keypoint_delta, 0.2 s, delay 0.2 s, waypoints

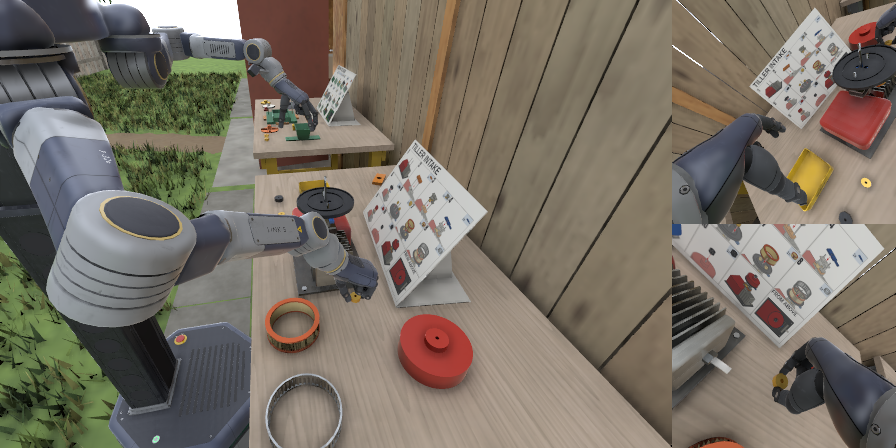R 52 523 481, -1 100 0, 96 1 29, 9, tips 15 30 124, 15 63 125, 6 45 63, -10 43 56, -22 41 51. L -125 283 994, 0 100 0, -98 0 22, 94, tips 15 7 124, 24 -102 125, 6 -101 125, -10 -40 66, -21 -39 59. Base. Camera 606, 1 56 83, 100 -1 0

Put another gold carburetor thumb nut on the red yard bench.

R505534484509500504493500497t501516495i502485495m500500501r500500500l501499501 L500500501504501498496501501t500500500i499500501m500500500r500499500l501501500 B500500500
